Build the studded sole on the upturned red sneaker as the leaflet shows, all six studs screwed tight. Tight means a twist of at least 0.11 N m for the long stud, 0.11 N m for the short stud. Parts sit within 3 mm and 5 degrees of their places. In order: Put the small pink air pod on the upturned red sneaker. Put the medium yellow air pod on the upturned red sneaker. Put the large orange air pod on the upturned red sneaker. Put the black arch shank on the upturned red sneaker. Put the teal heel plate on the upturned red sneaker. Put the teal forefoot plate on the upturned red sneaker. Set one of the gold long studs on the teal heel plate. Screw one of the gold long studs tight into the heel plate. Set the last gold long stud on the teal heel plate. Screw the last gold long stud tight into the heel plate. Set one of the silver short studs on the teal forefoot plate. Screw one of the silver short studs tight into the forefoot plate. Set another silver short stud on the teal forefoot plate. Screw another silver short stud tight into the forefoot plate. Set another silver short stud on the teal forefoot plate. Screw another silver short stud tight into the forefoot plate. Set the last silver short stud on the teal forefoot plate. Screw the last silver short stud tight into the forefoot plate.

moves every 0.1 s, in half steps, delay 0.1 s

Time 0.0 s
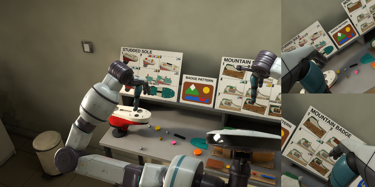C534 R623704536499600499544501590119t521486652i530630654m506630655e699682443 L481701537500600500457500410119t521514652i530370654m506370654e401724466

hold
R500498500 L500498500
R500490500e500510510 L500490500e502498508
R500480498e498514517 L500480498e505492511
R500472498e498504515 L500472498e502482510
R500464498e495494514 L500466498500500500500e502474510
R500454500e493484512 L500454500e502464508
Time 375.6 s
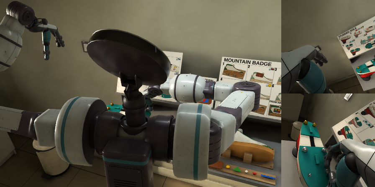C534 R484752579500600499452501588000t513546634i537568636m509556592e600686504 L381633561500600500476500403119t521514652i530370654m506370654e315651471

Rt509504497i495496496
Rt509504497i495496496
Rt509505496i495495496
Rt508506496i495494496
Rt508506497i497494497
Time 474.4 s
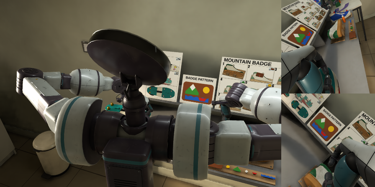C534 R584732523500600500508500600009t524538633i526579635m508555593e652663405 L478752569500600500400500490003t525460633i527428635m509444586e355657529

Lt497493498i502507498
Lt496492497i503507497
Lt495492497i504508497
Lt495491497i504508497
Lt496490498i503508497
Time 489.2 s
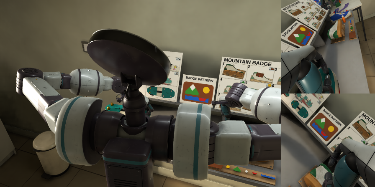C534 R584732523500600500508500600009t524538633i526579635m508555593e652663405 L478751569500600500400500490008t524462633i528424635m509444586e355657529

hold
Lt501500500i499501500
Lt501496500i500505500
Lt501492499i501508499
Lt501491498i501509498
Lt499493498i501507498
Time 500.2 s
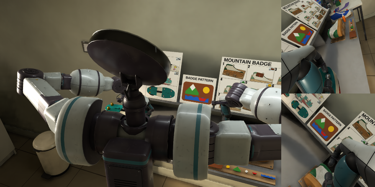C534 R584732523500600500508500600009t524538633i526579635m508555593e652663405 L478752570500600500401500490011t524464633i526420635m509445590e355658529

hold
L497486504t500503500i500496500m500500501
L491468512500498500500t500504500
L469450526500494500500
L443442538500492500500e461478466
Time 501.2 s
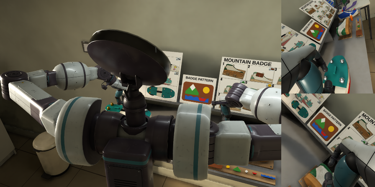C534 R584732523500600500508500600009t524538633i526579635m508555593e652663405 L456735582500600500402500481015t524467633i526417635m509446593e341654516

L400468546498492501500
L414462542501494502500
L429474532499494503500
L449484523
L470488516
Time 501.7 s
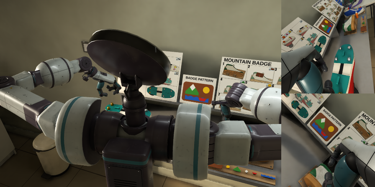C534 R584732523500600500508500600009t524538633i526579635m508555593e652663405 L430726593500600500403500474015t524467633i526417635m509446593e333654506

L488494507501498502500
hold
L500500500
hold
hold
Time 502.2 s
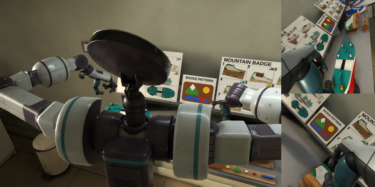C534 R584732523500600500508500600009t524538633i526579635m508555593e652663405 L426724595500600500404500473015t524467633i526417635m509446593e332654505

hold
hold
hold
hold
hold
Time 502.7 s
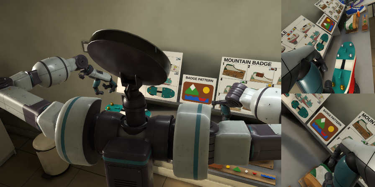C534 R584732523500600500508500600009t524538633i526579635m508555593e652663405 L426724595500600500404500473015t524467633i526417635m509446593e332654505

hold
hold
hold
hold
hold
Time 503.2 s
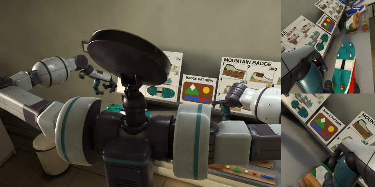C534 R584732523500600500508500600009t524538633i526579635m508555593e652663405 L426724595500600500404500473015t524467633i526417635m509446593e332654505

done
